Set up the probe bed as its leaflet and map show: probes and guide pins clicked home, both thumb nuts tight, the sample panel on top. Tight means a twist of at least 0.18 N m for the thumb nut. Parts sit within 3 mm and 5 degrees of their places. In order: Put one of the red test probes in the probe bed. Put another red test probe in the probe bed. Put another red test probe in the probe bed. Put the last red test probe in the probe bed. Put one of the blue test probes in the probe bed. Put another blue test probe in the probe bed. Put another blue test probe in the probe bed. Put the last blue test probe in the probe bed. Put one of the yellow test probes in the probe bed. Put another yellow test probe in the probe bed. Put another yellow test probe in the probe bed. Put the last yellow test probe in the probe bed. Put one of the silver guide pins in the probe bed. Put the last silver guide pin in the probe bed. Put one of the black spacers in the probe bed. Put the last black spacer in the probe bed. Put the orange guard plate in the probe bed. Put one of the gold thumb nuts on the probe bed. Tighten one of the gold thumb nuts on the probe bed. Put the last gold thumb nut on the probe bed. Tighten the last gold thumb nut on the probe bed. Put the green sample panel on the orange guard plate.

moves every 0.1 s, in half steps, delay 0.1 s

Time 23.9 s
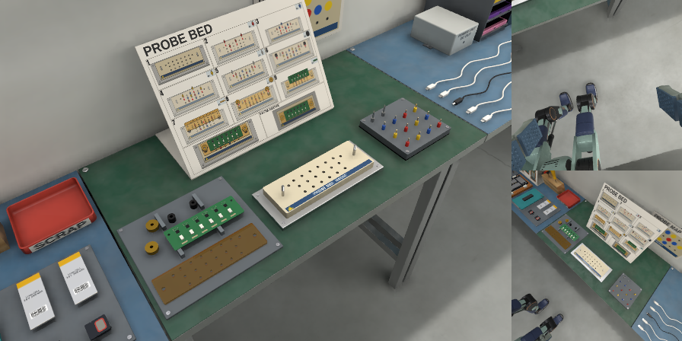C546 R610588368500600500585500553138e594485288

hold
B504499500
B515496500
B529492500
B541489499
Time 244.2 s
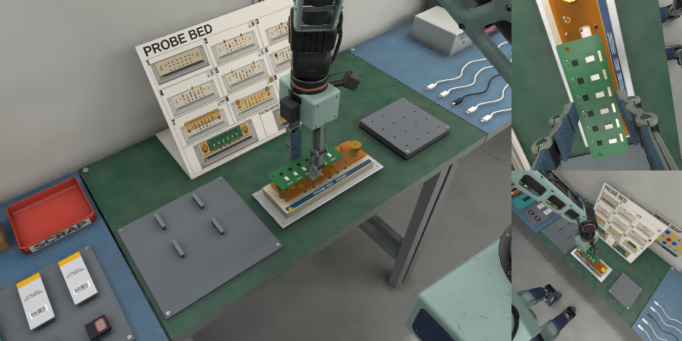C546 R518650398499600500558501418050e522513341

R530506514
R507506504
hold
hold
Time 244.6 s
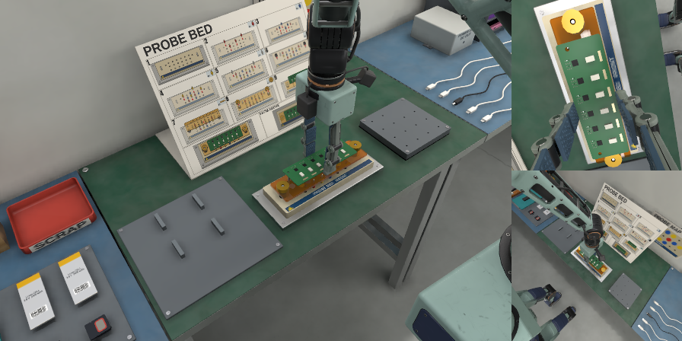C546 R524651401500600500557500418050e525513345

R500500500500502500500
hold
hold
R501502501500498500500
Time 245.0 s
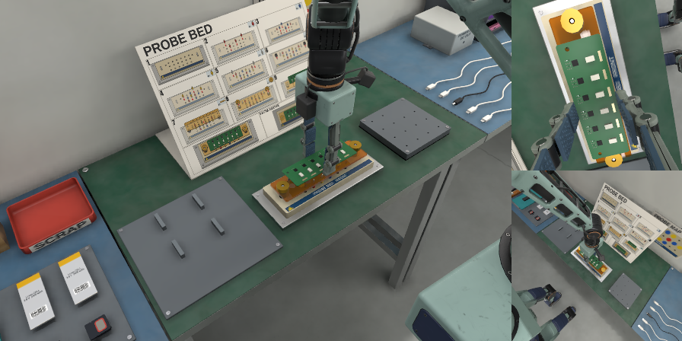C546 R524651401500600500557500418050e525513345

R504506501
R503510503
R501512501
R500512500
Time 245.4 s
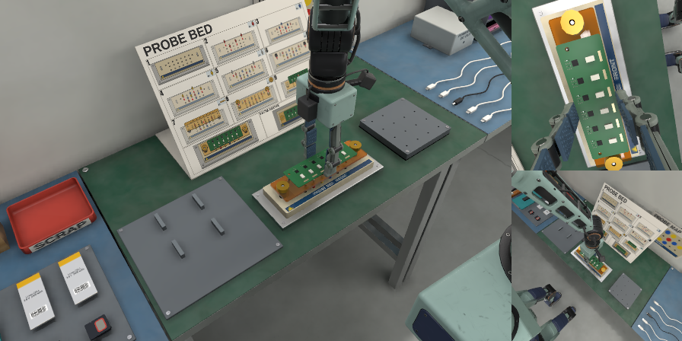C546 R524653401500600500557500418050e525514346

R500512500
R500510500
hold
hold
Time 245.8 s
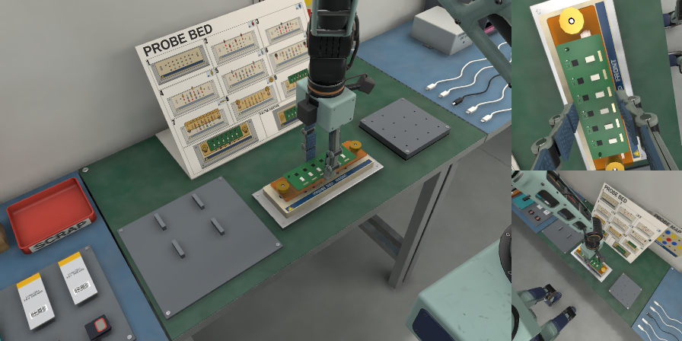C546 R524655401500600500558500418050e524515348

R500502500500500500515
R500502500500500500513
hold
hold
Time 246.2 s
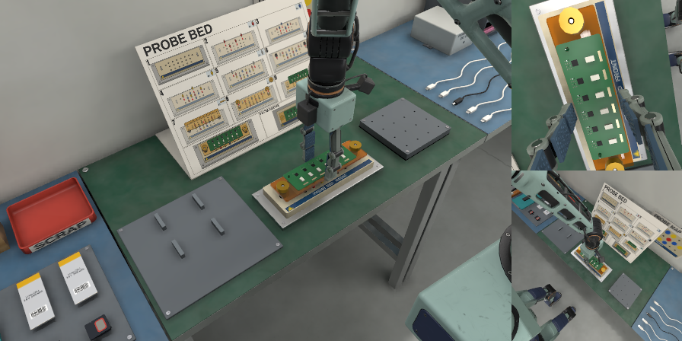C546 R524655401500600500558500418063e524515348

R500496500
R500480500
R501460499
R501444499
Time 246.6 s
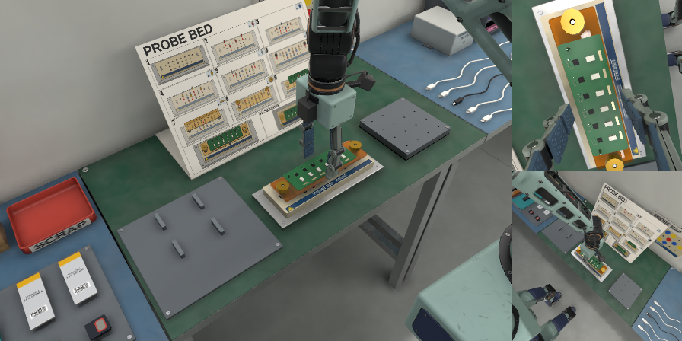C546 R524652401500600500557500418064e525514347

R500434497
R509424487
R519418474
R527428462
